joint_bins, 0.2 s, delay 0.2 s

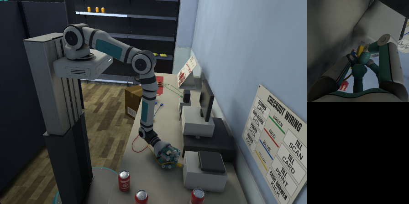R joints 11 97 85 31 -77 28, 600 -238 43, 71 -66 -26, -15 -49 86, 23, tips 0 23 111, 19 -10 106, 5 9 131, 15 -19 77, -8 -4 132. Torso joints 981. Base. Camera 507 -940 760, -5 88 -46, 99 9 5

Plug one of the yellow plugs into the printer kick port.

129 126 135 126 123 131 38 128 128 128 128 128 128 128 128 128 128 128 128 128 128 128 128 128 128 128
